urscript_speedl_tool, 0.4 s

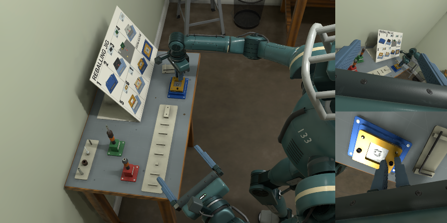R -55 1193 1020, -1 100 -1, -48 0 88, 14. L -40 794 390, -54 7 84, 79 -30 53, 110. Base. Camera 1240, -7 82 57, 100 9 0

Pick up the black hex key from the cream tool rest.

speedl(in_tool([0.000, 0.001, -0.010, -0.01, 0.00, -0.05]), a=5) # right
rq_move(205) # right
speedl(in_tool([0.000, 0.000, 0.000, 0.00, 0.00, 0.00]), a=5) # left
rq_move(0) # left
set_base([0.000, 0.000, 0.000])
